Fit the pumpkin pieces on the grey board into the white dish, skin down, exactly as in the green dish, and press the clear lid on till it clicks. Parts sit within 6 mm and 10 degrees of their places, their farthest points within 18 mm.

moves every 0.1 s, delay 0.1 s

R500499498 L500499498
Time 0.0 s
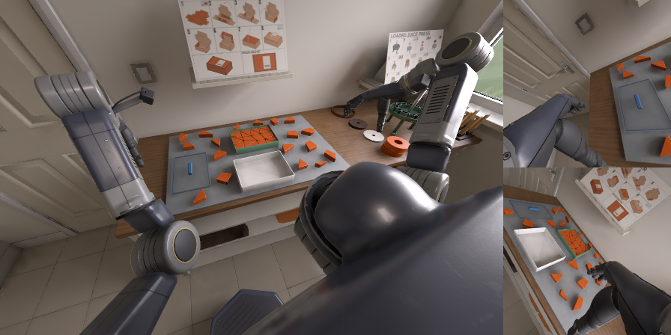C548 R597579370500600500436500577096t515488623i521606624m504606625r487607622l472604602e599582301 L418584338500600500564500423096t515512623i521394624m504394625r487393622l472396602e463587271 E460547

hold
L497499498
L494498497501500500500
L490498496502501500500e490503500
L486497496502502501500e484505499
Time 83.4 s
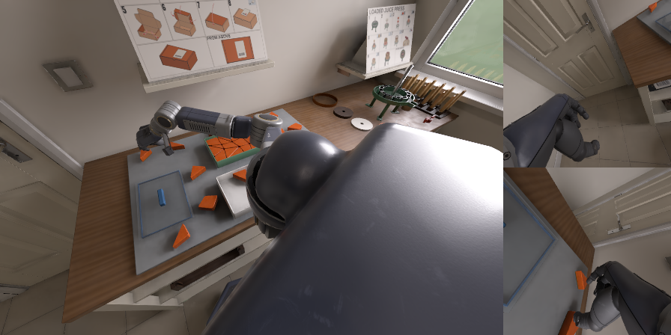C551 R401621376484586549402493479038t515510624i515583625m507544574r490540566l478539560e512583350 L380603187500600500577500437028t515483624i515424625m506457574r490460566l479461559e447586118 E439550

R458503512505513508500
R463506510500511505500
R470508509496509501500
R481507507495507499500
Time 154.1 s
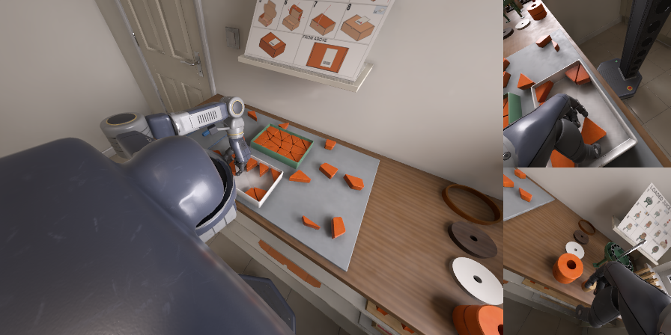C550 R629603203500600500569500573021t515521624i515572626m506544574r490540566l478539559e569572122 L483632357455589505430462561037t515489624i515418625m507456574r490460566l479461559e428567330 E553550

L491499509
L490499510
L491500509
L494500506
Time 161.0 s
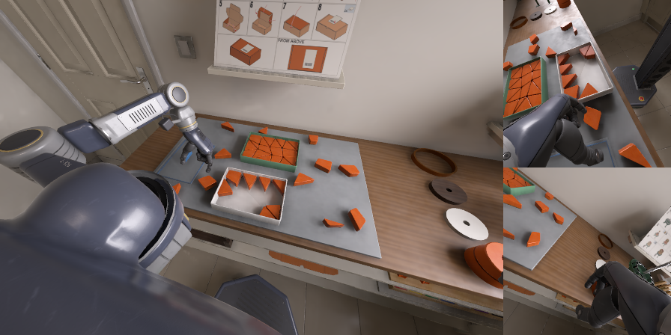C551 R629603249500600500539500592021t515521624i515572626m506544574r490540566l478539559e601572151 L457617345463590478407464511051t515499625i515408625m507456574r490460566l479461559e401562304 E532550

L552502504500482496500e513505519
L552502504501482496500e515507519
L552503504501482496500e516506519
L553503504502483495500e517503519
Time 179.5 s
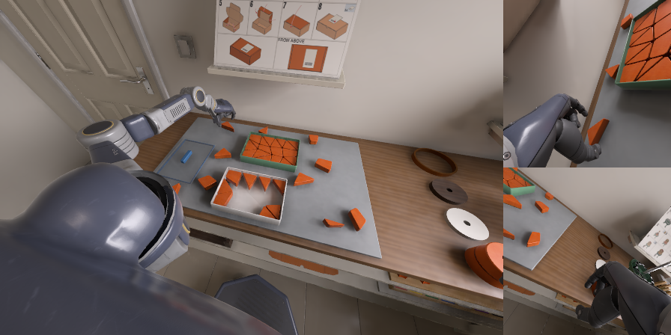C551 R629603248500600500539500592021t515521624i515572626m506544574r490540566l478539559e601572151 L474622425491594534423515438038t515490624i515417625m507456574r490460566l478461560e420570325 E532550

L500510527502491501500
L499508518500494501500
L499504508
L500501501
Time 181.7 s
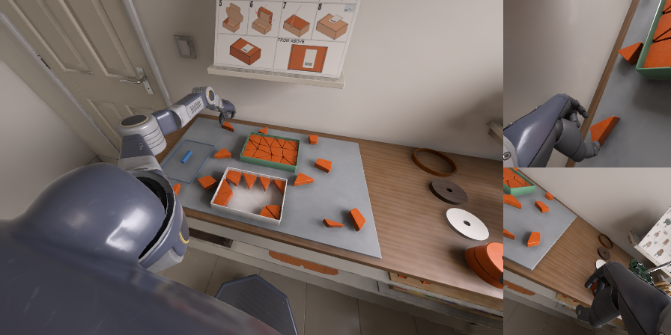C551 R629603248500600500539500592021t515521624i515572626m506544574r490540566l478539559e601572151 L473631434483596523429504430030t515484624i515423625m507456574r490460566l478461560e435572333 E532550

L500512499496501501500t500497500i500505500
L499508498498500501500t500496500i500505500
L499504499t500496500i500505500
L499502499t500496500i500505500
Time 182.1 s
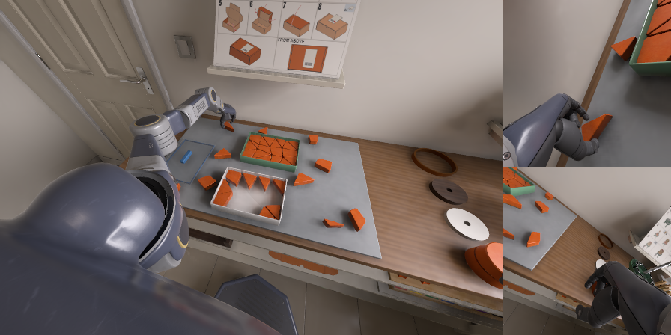C551 R629603248500600500539500592021t515521624i515572626m506544574r490540566l478539559e601572151 L473635433482597518428500430023t515480624i515428625m507456574r490460566l478461560e439574334 E532550

Lt500496500i500505500
Lt500496500i500505500
L500499499t500496500i500506500
Lt500495500i500503500
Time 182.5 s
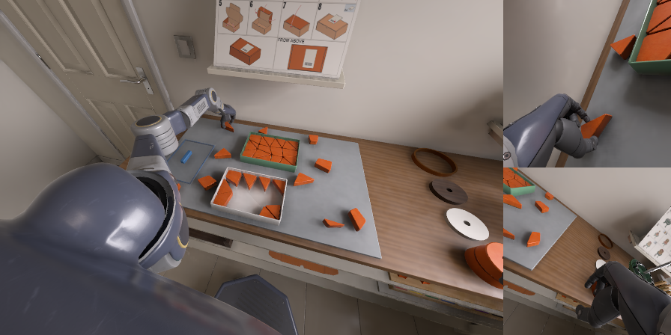C551 R629603248500600500539500592021t515521624i515572626m506544574r490540566l478539559e601572151 L473636433482597518428500430016t515476625i515434626m507456574r490460566l478461560e439574335 E532550

Lt500497499i501504499
Lt500493498i501508497m500500498r500500498l501499498
L500498499t501490498i502511497m500500497r500500497
L500494499l501499497
L500489499502500499500t501489498m500500497r500500497
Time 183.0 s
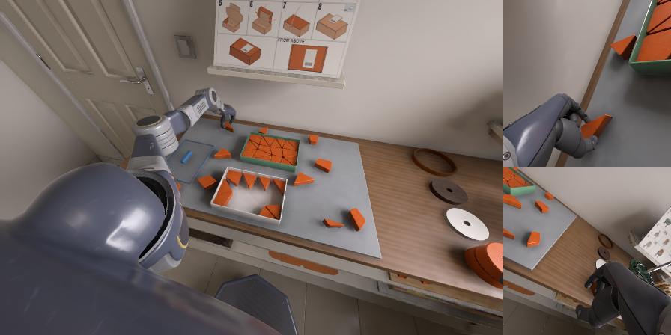C551 R629603248500600500539500592021t515521624i515572626m506544574r490540566l478539559e601572151 L473635433482597518428500430014t515475624i515435625m507456571r490460564l479460558e439574335 E532550

L499483498505500498500t501489497i501510497m500500497r500500497l501500498e485493494
L498480497509500498500i501511497m500500497l500500498e478490493
L498479497512500497500t501489497m500500497r500500497l500500498
L499480497513500496500m500500497l500500498
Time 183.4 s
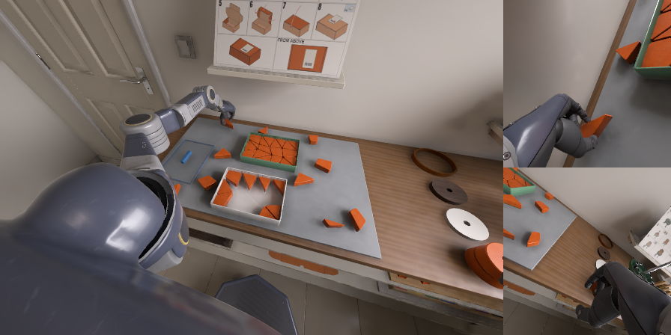C551 R629603248500600500539500592021t515521624i515572626m506544574r490540566l478539559e601572151 L473628433484595528429508431014t515475624i515435625m507456568r490460561l479460555e430570331 E532550

L499483497512500496500m500500497r500499497l500499498
L500488497509500497500
L500494498m500500497r500499498l500499498
hold
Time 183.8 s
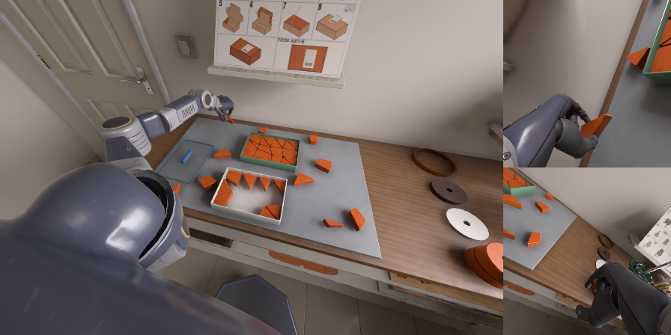C551 R629603248500600500539500592021t515521624i515572626m506544574r490540566l478539559e601572151 L473622433489590541429522433014t515474624i515435625m507456565r490459558l478459553e424570328 E532550

hold
L501498494500503500500m500499499r500499499l500499499
L502497488500506500500
L504497480499511501500
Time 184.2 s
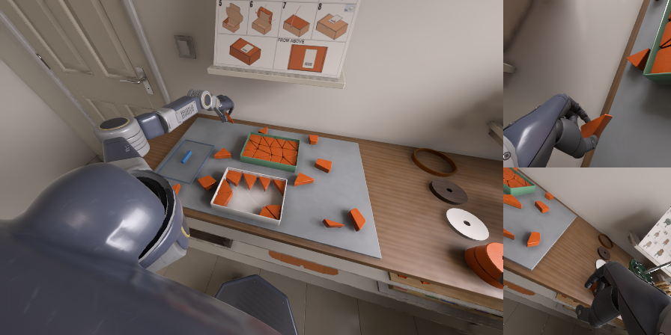C551 R629603248500600500539500592021t515521624i515572626m506544574r490540566l478539559e601572151 L474622432490590542427522435014t515474624i515435625m507455562r490458556l478458551e422571326 E532550

L506497474498515501500
L507498470498518500500
L507499468498519500500e488510487
L507499467498519501500
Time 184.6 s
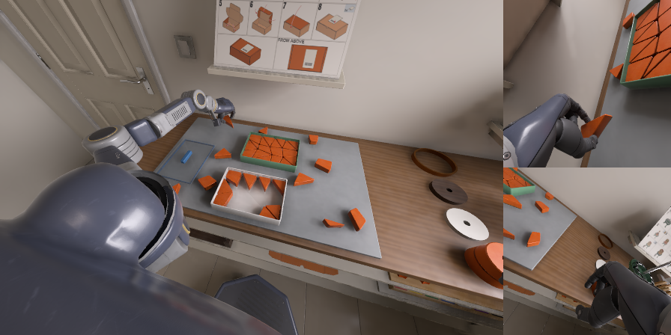C551 R629603248500600500539500592021t515521624i515572626m506544574r490540566l478539559e601572151 L477621421499591542414520453015t515474624i515435625m507455562r490458556l478458551e416576320 E532550

L508499467498519502500
L508500468498519501500
L508500468498519501500
L507499468498519502500
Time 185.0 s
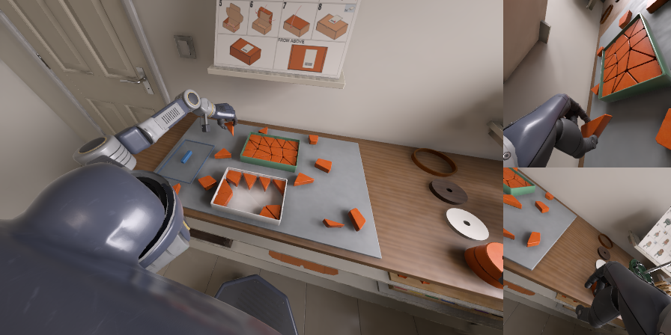C551 R629603248500600500539500592021t515521624i515572626m506544574r490540566l478539559e601572151 L480621408507592539405518476015t515474624i515435625m507455562r490458556l478458551e414578317 E532550

L507499468499519502500e497501497
L507500469499518501500e497500497
L507500468498518502500
L508499468498519502500
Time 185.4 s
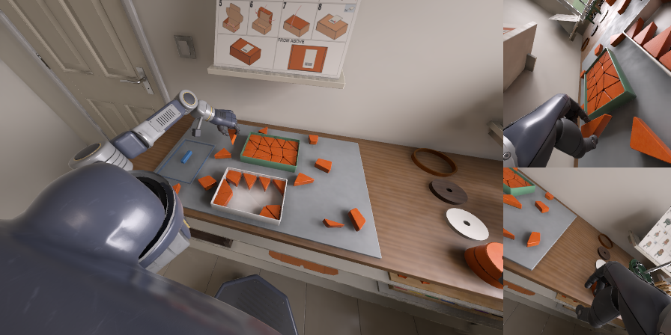C551 R629603248500600500539500592021t515521624i515572626m506544574r490540566l478539559e601572151 L484621393516593534401515506015t515474624i515435625m507455562r490458556l478458551e411580314 E532550

L508499469499519502500
L508500468499519502500
L507500468499519502500e500498501
L508499468499519502500e500496502
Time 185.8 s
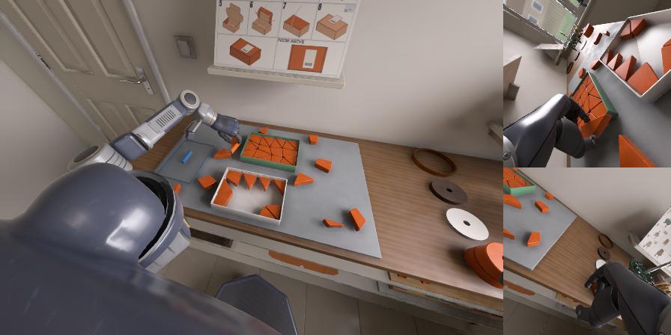C551 R629603249500600500539500592021t515521624i515572626m506544574r490540566l478539559e601572151 L487621379522594527407512534015t515474624i515435625m507455562r490458556l478458551e411580314 E532550

L508499468500519502500e501497502
L508499468500519502500e502498503
L508500469500518502500e502498503
L508500469500518502500
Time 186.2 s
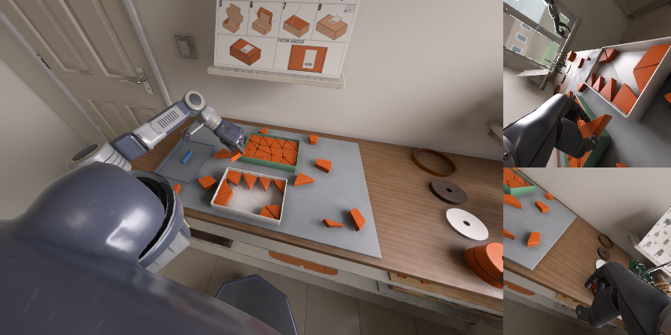C551 R629603249500600500539500592021t515521624i515572626m506544574r490540566l478539559e601572151 L491621367525594521418509557015t515474624i515435625m507455562r490458556l478458551e411580314 E532550

L508499468500519502500
L508499468500519502500
L508499468500519502500
L508499468500519502500e505495507
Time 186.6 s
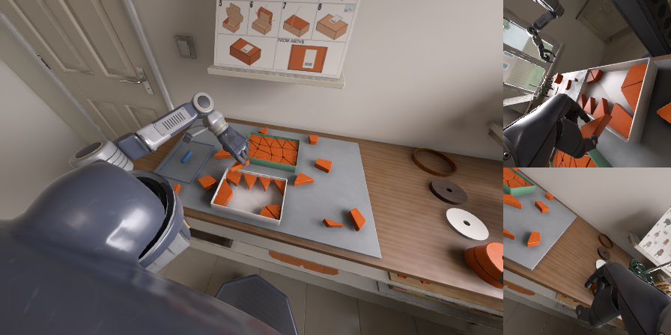C551 R629603249500600500539500592021t515521624i515572626m506544574r490540566l478539559e601572151 L495621351527595513440506580014t515474624i515435625m507455562r490458556l478458551e413579316 E532550

L508500468501519502500e506494508
L509500468501519502500e507497508
L509499469501518502500e509499509
L508499469501518502500e510497510
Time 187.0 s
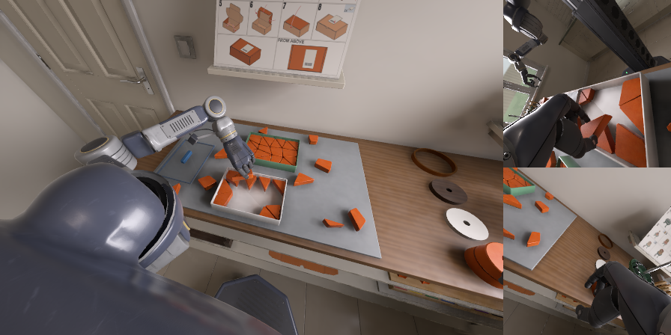C551 R629603249500600500539500592021t515521624i515572626m506544574r490540566l478539559e601572151 L498621337527596507465503594014t515474624i515435625m507455562r490458556l478458551e416578319 E532550

L508500468501518501500e509497509
L508501469501518501500
L507501472501517501500
L505501479501513501500
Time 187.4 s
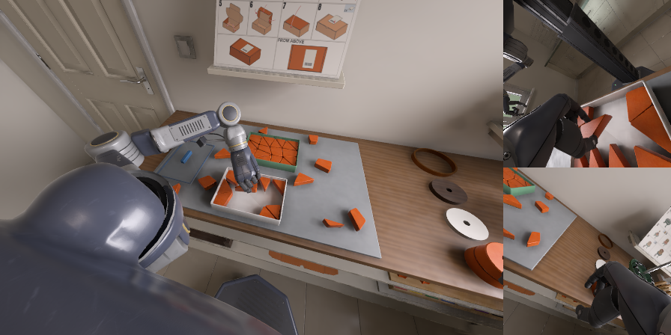C551 R629603249500600500539500592021t515521624i515572626m506544574r490540566l478539559e601572151 L502621323526596502492501600014t515474624i515435625m507455562r490458556l478458551e420577324 E532550

L503501486501508500500
L501500493500504500500
hold
hold
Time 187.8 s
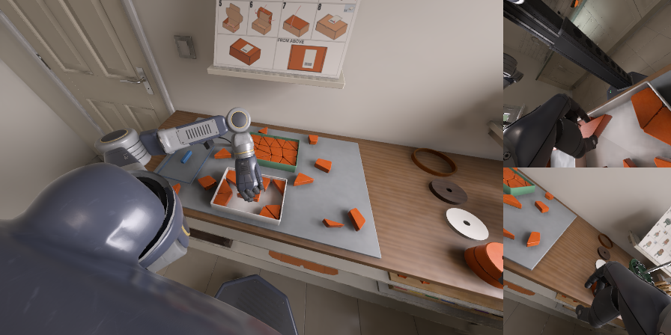C551 R629603249500600500539500592021t515521624i515572626m506544574r490540566l478539559e601572151 L503622318526597500503500600014t515474624i515435625m507455562r490458556l478458551e422577325 E532550

hold
L499500499
hold
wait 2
L499503499
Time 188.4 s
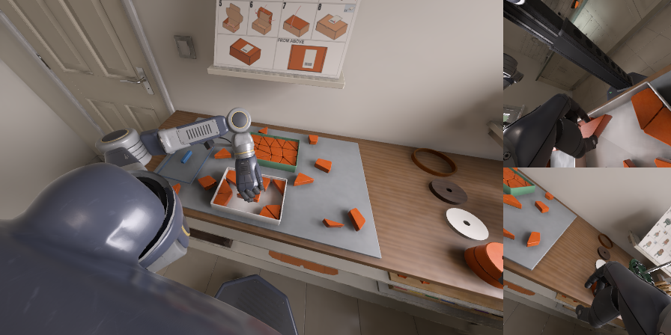C551 R629603249500600500539500592021t515521624i515572626m506544574r490540566l478539559e601572151 L503622318526597499503500600014t515474624i515435625m507455562r490458556l478458551e422577325 E532550

L500508499500499500500
L500513499e498504498
L499515499
L499515499
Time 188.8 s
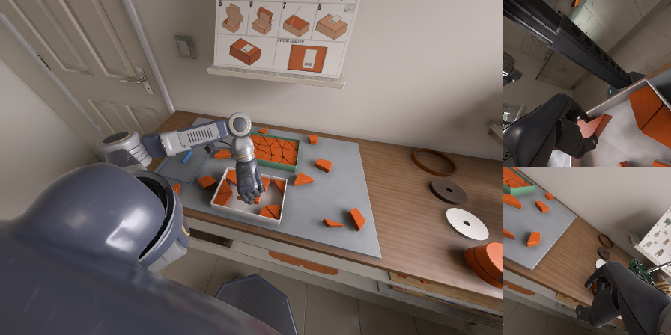C551 R629603249500600500539500592021t515521624i515572626m506544574r490540566l478539559e601572151 L503627318526597500502500600014t515474624i515435625m507455562r490458556l478458551e422579324 E532550

L499514499
L499512499
L499511499
L499509499
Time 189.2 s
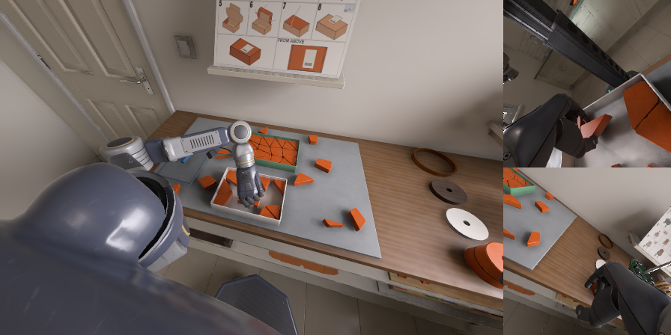C551 R629603249500600500539500592021t515521624i515572626m506544574r490540566l478539559e601572151 L503633318526597500502500600014t515474624i515435625m507455562r490458556l478458551e422583323 E532550

L499506499
L500503500
hold
hold
Lt501492498i501508498r500499500
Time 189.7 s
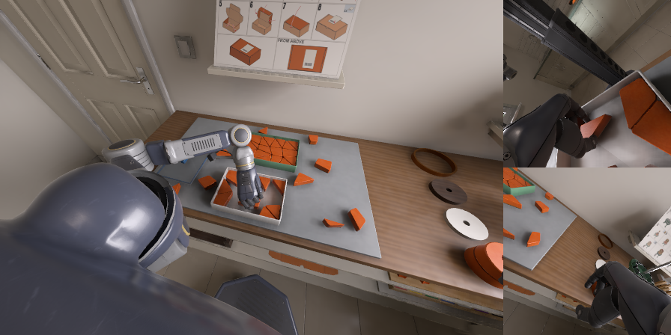C551 R629603249500600500539500592021t515521624i515572626m506544574r490540566l478539559e601572151 L503635318526597500502500600016t515475624i515434625m507455562r490458556l478458551e422584323 E532550

Lt500497499i500503499
Lt500501500i500499500r500501500
Lt500502500i500498500r500501500
Lt500503500i500497500
L499500499t500504500i500497500
Lt500502500
Li500497500m500501505r500500503l501502502
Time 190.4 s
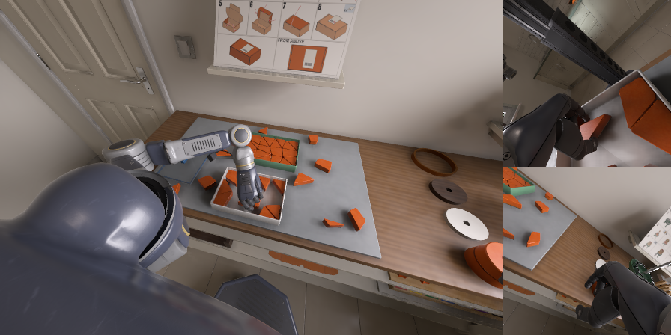C551 R629603249500600500539500592021t515521624i515572626m506544574r490540566l478539559e601572151 L503635318526597500502500600021t515479624i515431625m507455562r490458556l478458551e422584323 E532550

L499498499m500502507r500501503l500501503
L499492499i500498500m499501508r500501507l500501504e499493502
L500487500m499500506l500501503
L504486501495500500500m499500505l501503504
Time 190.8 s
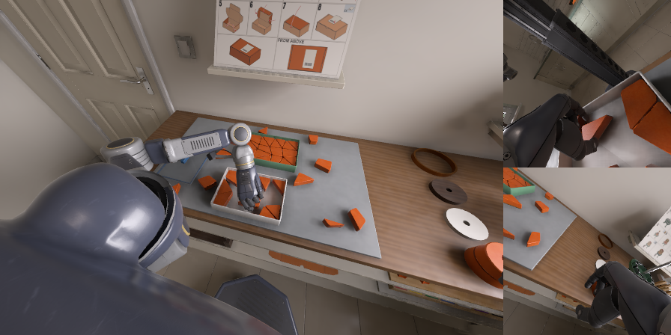C551 R629603249500600500539500592021t515521624i515572626m506544574r490540566l478539559e601572151 L503632318526597500502500600022t515479624i515428625m506456571r490460563l478460555e422582323 E532550

L507489503489500500500m500500502r500500502l501502503
L510493505485500500500m500500502r500500502l501500503
L512496505483500500500r500500502l501500501
L513498505482500500500l500500501
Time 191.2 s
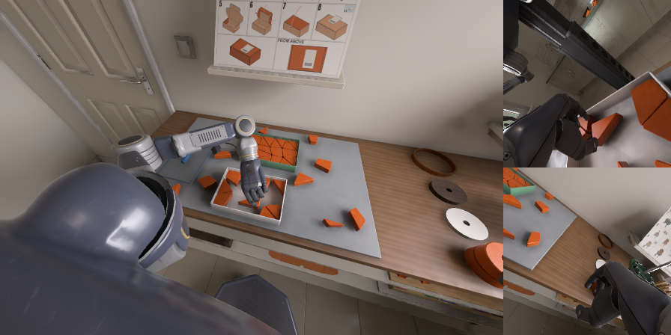C551 R629603249500600500539500592021t515521624i515572626m506544574r490540566l478539559e601572151 L507629319525595483502517598022t515479624i515428625m506457573r490460565l479461558e427583326 E532550

L513499505482500500500l500500501e525509510
L512501504483500500500e523508508
L509505503486500500500e519508505
L502510500492500500500
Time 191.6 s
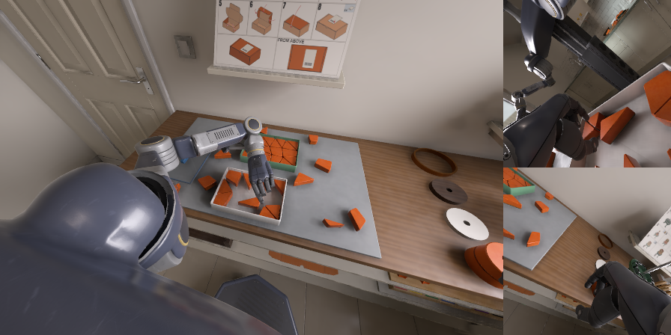C551 R629603248500600500539500592021t515521624i515572626m506544574r490540566l478539559e601572151 L513629320525586456501545589022t515479624i515428625m506457574r490460566l479461559e439588330 E532550

L495513496
L490509493
L487503491
L486500491
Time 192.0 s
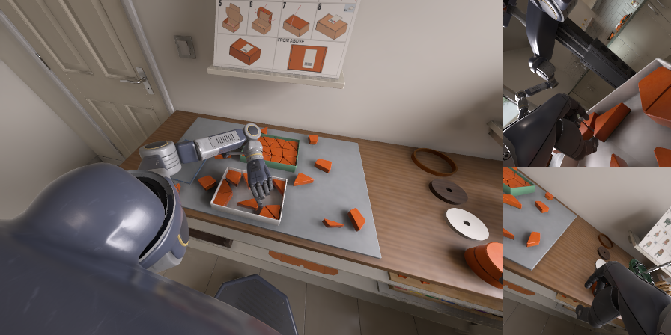C551 R629603248500600500539500592021t515521624i515572626m506544574r490540566l478539559e601572151 L510633318525585454501547588022t515479624i515428625m506457574r490460566l479461559e436591328 E532550

L486499491
L487499492
L488500492e489499494
L491500494e492498496
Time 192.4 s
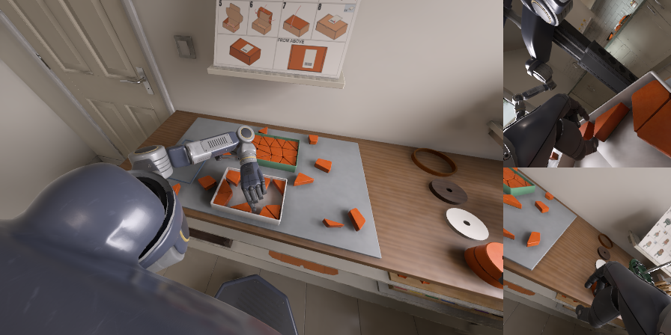C551 R629603248500600500539500592021t515521624i515572626m506544574r490540566l478539559e601572151 L505632315525586455501547588022t515479624i515428625m506457574r490460566l479461559e432592326 E532550

L494499497e495499498
Le498500499
hold
L500497499
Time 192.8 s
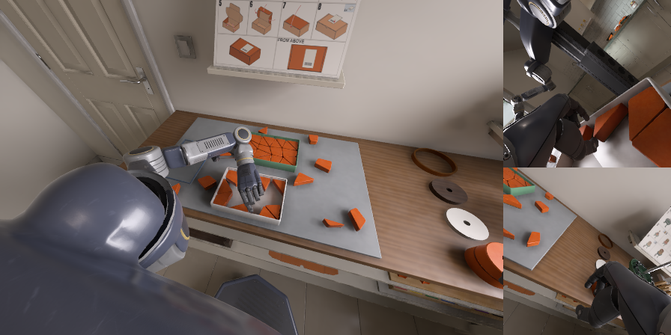C551 R629603248500600500539500592021t515521624i515572626m506544574r490540566l478539559e601572151 L503632314525586455501547588022t515479624i515428625m506457574r490460566l479461559e429591324 E532550

L502493500t500499501
L504485501
L504479502
L504479503e502489506
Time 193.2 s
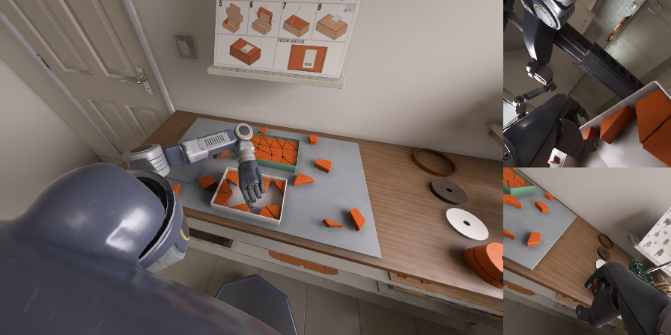C551 R629603249500600500539500592021t515521624i515572626m506544574r490540566l478539559e601572151 L504627315525586455501547588021t515478625i515428625m506457574r490460566l479461559e430589326 E532550

L503483502t500500499e501490505
L501490500e501495503
hold
hold
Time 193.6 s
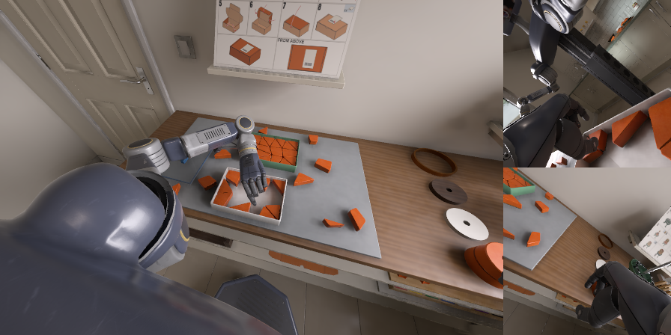C551 R629603249500600500539500592021t515521624i515572626m506544574r490540566l478539559e601572151 L505622315525586455501547588021t515478624i515428625m506457574r490460566l479461559e431587327 E532550

hold
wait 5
Le502511496
L500499500e505523492
Le508526491
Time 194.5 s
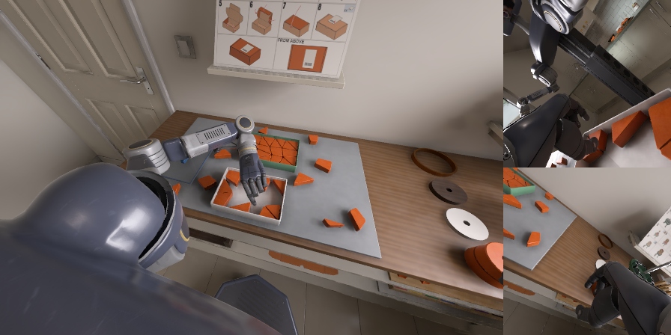C551 R629603248500600500539500592021t515521624i515572626m506544574r490540566l478539559e601572151 L505622315525585455501547588021t515478624i515428625m506457574r490460566l479461559e432592325 E532550

Le509525490
L499500502501498500500
L500499506501496500500
L500497513502492501500
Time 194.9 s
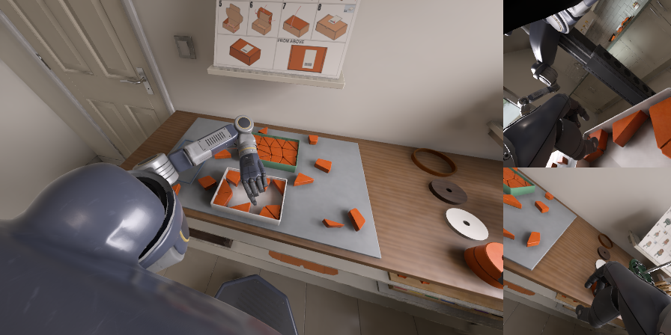C551 R629603249500600500539500592021t515521624i515572626m506544574r490540566l478539559e601572151 L506622316526586455500546589021t515478624i515428625m506457574r490460566l479461559e433598323 E532550

L502496521502488501500e494492502
L502495525503485502500
L501494525503484502500
L499494522503483502500
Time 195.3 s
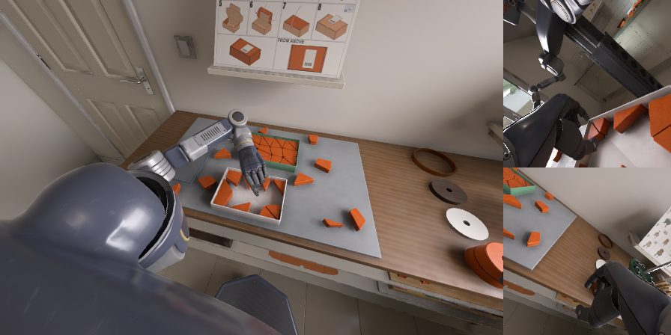C551 R629603249500600500539500592021t515521624i515572626m506544574r490540566l478539559e601572151 L507620324530588462485543589021t515478624i515428625m506457574r490460566l479461559e431595323 E532550

L498495520503483503500
L497494519503483503500
L497494519503483503500e488494495
L498494519503483503500e488493496
